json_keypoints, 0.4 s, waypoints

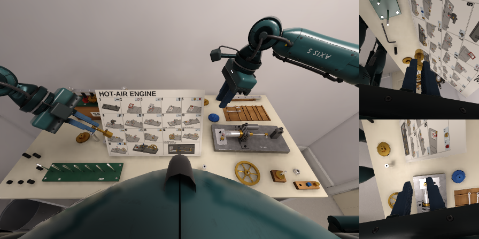R 451 -142 279, -2 25 -97, 100 8 0, 26. L 363 273 252, 9 -48 -87, 88 -37 30, 9. Base. Head 0 50. Camera 106 0 593, 64 0 -77, 0 -100 0
{"right": {"points": [453.5, -171.2, 395.3, 428.3, -143.5, 279.1, 473.7, -139.7, 279.1]}, "left": {"points": [351.9, 330.7, 356.3, 375.6, 267.2, 256.2, 350.0, 277.9, 247.5]}, "base": [0.0, 0.0, 0.000], "head": [0.001, 0.874]}

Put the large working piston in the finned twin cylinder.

{"right": {"points": [476.0, -76.1, 414.5, 433.3, -32.2, 308.8, 477.7, -23.4, 304.3]}, "left": {"points": [391.0, 252.5, 359.2, 412.1, 167.0, 277.1, 400.2, 177.8, 265.2]}, "base": [0.0, -0.1, 0.000]}
